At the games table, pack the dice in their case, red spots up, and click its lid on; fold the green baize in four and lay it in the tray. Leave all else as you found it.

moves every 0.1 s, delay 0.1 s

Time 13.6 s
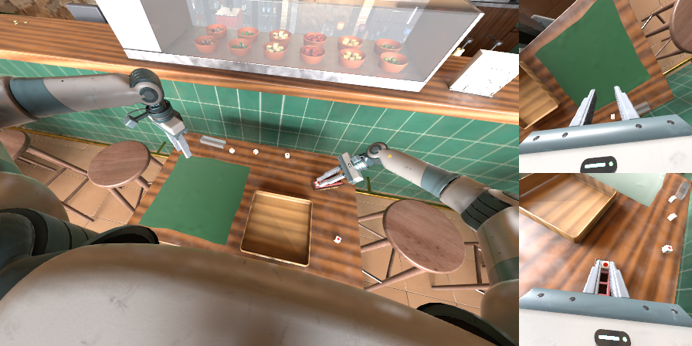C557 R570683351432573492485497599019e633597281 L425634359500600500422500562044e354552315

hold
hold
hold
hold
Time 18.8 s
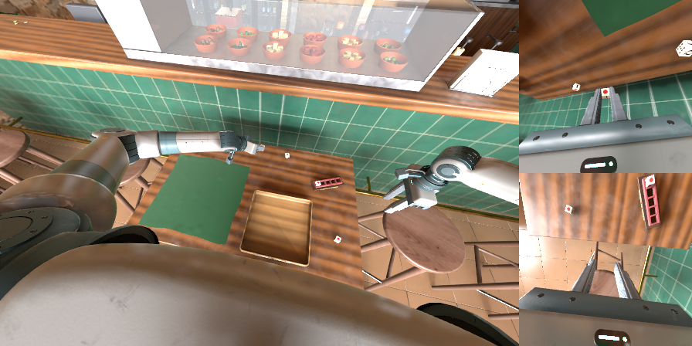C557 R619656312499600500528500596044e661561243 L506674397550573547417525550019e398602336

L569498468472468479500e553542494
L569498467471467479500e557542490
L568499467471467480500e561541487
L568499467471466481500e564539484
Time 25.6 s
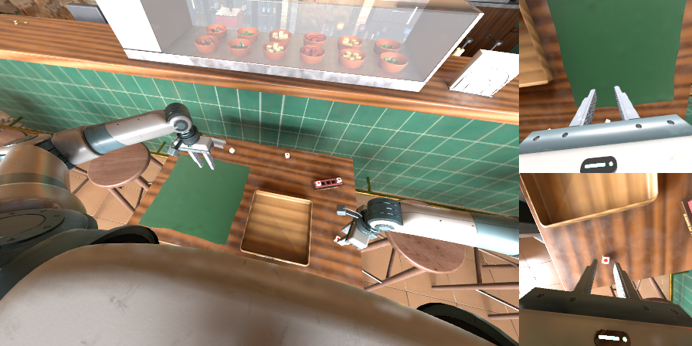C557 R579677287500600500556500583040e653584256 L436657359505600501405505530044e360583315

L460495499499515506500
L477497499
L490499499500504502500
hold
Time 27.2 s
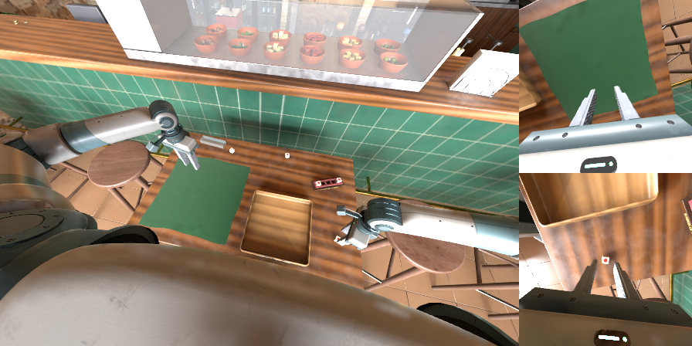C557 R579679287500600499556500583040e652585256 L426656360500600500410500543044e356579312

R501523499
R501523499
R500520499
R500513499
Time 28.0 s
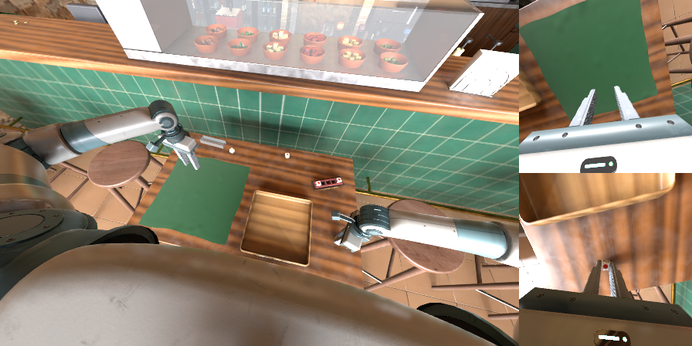C557 R579688287500600500555500583019e651590256 L426656360500600500410500543044e356579312

R500497499
R500488499500500500492
R500476500
R501466506500498500500e504481508
R502462515499495499500 Le501497503
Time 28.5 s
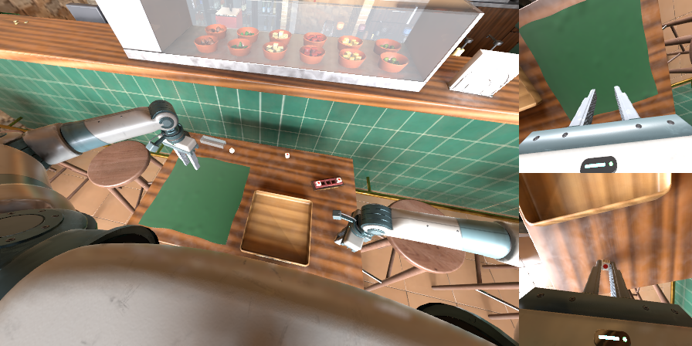C557 R579684288500600500555500584019e652586256 L426656360500600500410500543044e356579312

R505471533497489497500
R507483549496484496500
R509494563495480495500
R510499571495478494500
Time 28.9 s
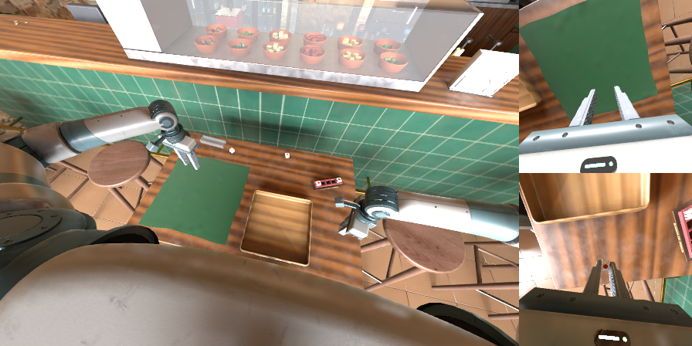C556 R581675303504600496540502592019e649580267 L426656360500600501410500543044e356578312

R510500574494477494500
R510500575494476495500e468489555
R511500574494476496500
R511500574494476496500
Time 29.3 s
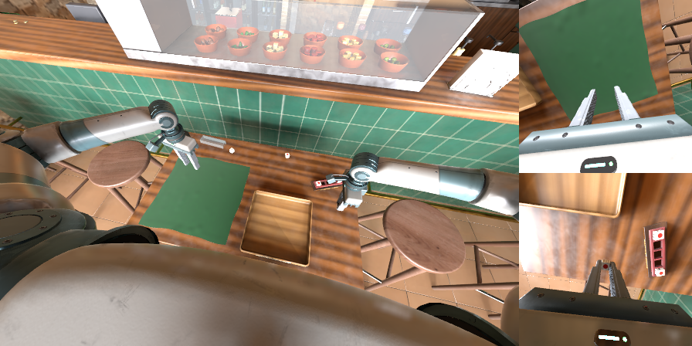C557 R584675325511599491517507598019e639577286 L426656359500600500410500543044e356578312

R510500571494477496500
R509501565494479496500
R507507549495484497500
R505512531497490498500
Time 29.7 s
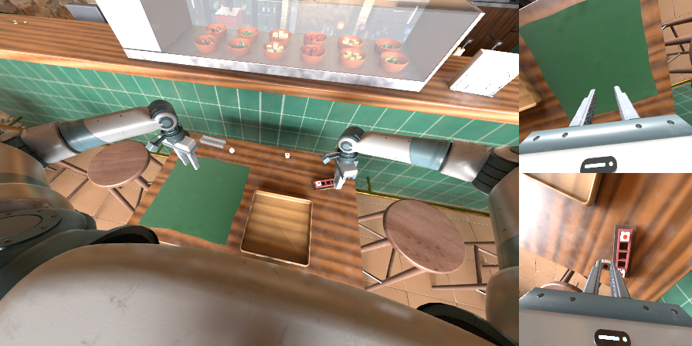C557 R588676351519597486490516598019e626576300 L426656359500600500410500543044e356578311

R504511514499495499500
hold
R502502499501499500500
hold
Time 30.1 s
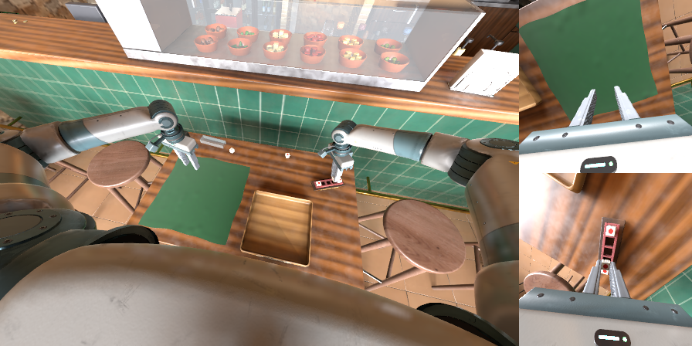C557 R589679355520597486486517597019e623578303 L426656359500600500410500543044e356578311

hold
hold
R502504499
R503507498
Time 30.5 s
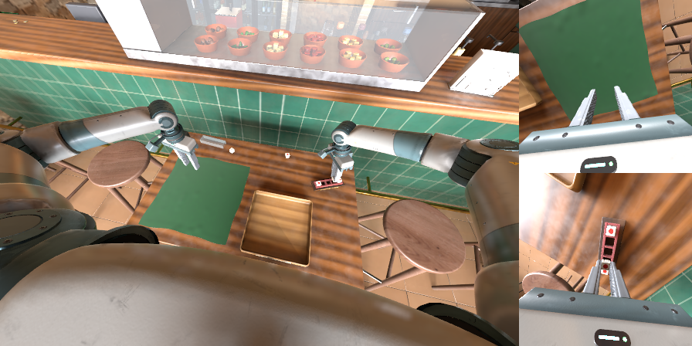C557 R589679355520597486485517597019e623578302 L426656359500600500410500543044e356578311

R503509498
R502507499
R499504500
R498502501501500501500
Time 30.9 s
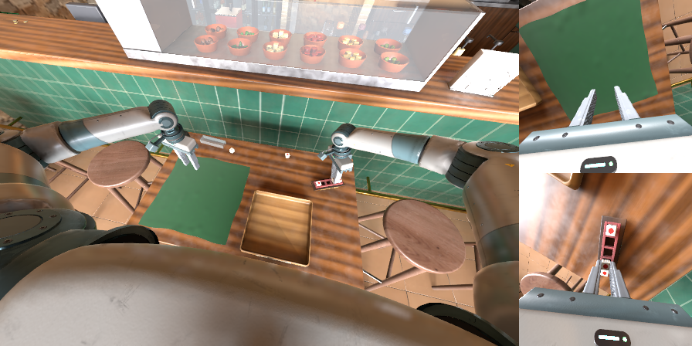C557 R590682355520597486485517597019e622580302 L426656359500600500410500543044e356578311

R498502500505500506500
R501503499509500512500
R502506497511500516500
R503506497510500516500
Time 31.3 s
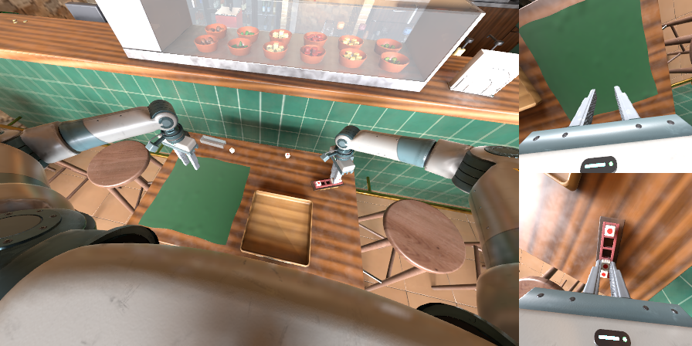C557 R590684354507600495484506598019e629580296 L426656359500600500410500543044e356578311

R502504497507500511500
hold
R500500499
hold
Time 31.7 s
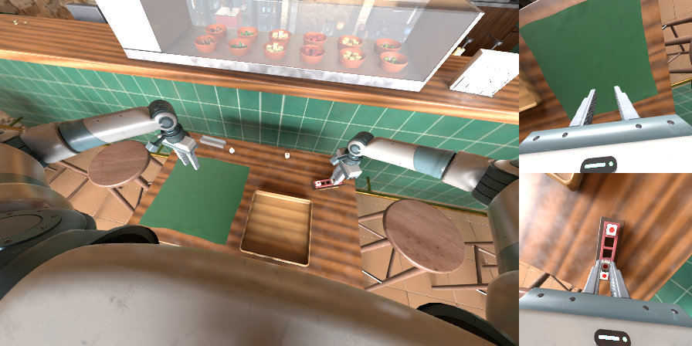C557 R590685354500600500484500599019e634581291 L426656359500600500410500543044e356578312

hold
hold
R501499499500500500512 L505501504500496500496
R500497499 L509504511500491500500
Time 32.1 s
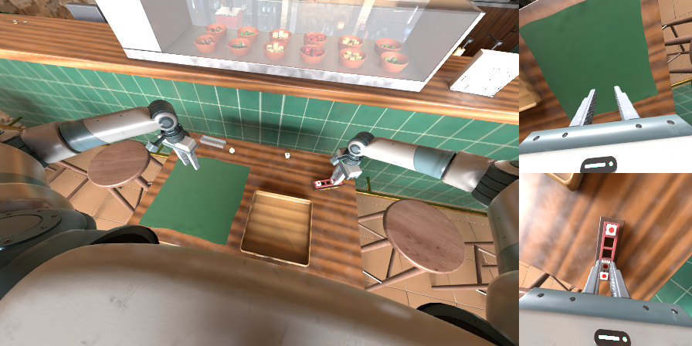C557 R590685354500600500484500599024e634581291 L426656360500600500409500542040e356578312

R500487499 L517508522500482500500
R501475497500501500513 L525512532500475500500
R508462488500504500500 L532516543500467500500
R517456476500507500500 L538519550500461500500
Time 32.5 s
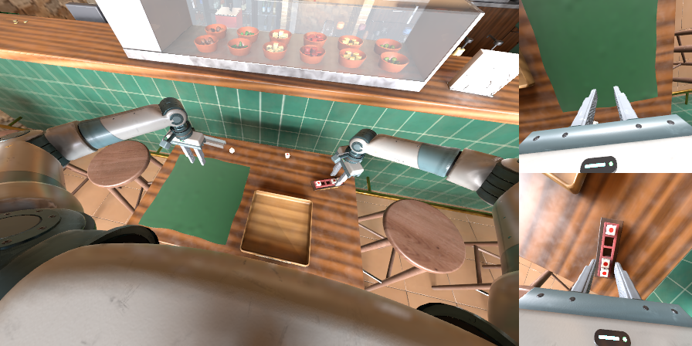C557 R590678353501600500485500599044e636578289 L433660370500600500401500517040e365585319

R529458460500512500500e536473463 L541520554501458500500
R538466447500515501500e541475449 L542521555501457500500
R543472439500518501500 L542522556501456501500
R545475436500518501500 L541521555501457501500
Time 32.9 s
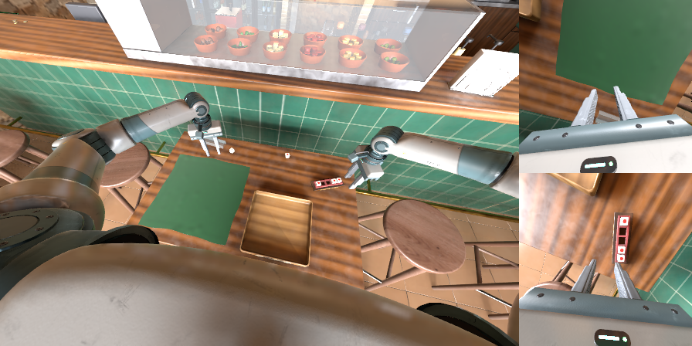C557 R603665335500600501504499600044e649569273 L449669391500600499408500461040e384595331

R544476436499518500500 L537520551501460501500
R542477439499518500500 L532519544502466500500
R534480449499515500500 L523519532502475500500
R525485462499511500500 L514518521502484500500
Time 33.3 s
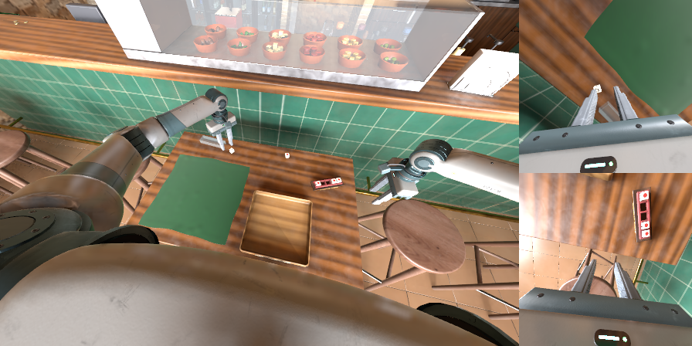C557 R615658317500600501522499598044e659563249 L459675404500600499428499431040e404600339

R513491478499506500500 L506513511
R505495490499503500500
R500498497 L499502501501499500500
hold
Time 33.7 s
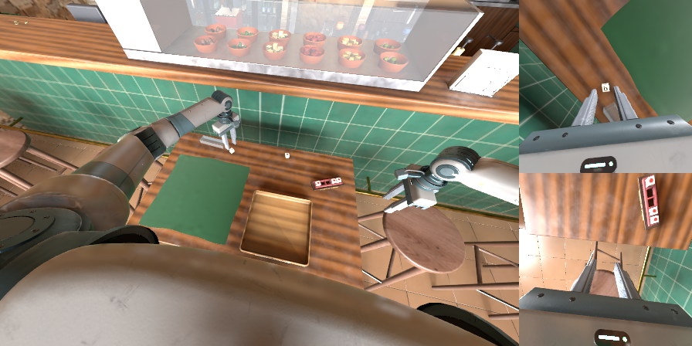C557 R619656312500600500527500596044e661562243 L461679407500600500433500426040e409601340

hold
hold
L499505499
L499513499
L499520499500501500500e508505500
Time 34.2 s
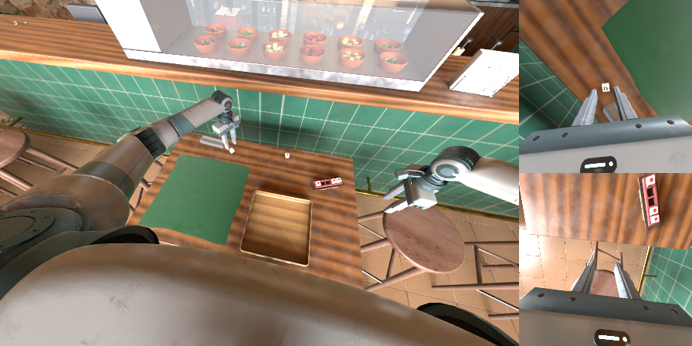C557 R619656312500600500527500596044e661562243 L460679407500600500433500426040e409602340

L498523500e509505500
L498522500
L498519499
L499512499
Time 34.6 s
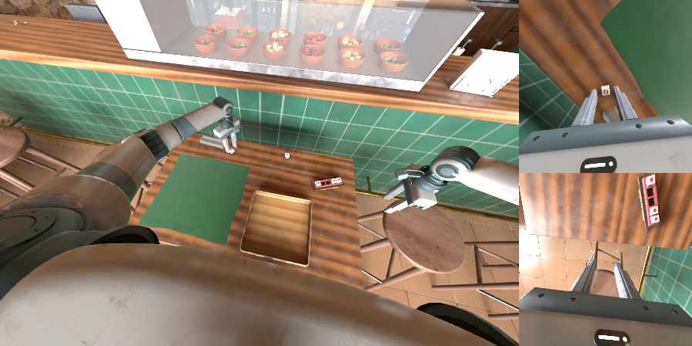C557 R619656312500600500527500596044e661562243 L460687407500600500432500426040e411604339

L499506499500500500472
L500501499
hold
hold
